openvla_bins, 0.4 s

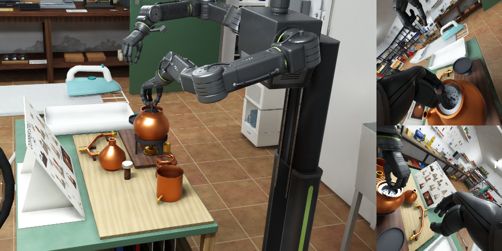R -215 -249 1890, -11 94 31, -59 19 -78, 20, tips 13 23 104, 20 56 105, 5 55 105, -8 34 56, -18 33 50. L -130 -82 1790, -9 91 41, 79 32 -52, 7, tips 14 -30 104, 19 -49 105, 3 -50 105, -11 -44 102, -23 -46 92. Base. Camera 856, 6 -92 -39

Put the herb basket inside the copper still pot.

128 128 128 128 128 128 64 128 128 128 128 128 128 128 128 128 128 128 128 128 128 128 128 130 128 128 128 128 34 127 143 134 128 118 131 127 120 131 128 126 128 128 126 128 128 128 128
